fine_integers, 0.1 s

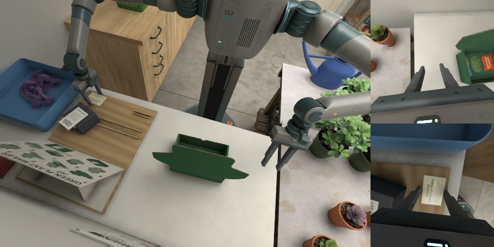R 362 -685 22, 0 0 -100, -98 18 0, 77. L 589 242 170, 42 -8 -90, 0 -100 9, 50. Base. Camera 923 -77 875, -52 -7 -85, -22 97 5
36222,-68513,2182,-20173,24076,71,7652,58875,24221,17031,29852,221,6603,4977,0,0,0

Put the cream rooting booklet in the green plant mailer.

36185,-68544,2238,-20173,24072,64,7352,58858,24227,17039,29842,223,6605,4977,-3,12,-1
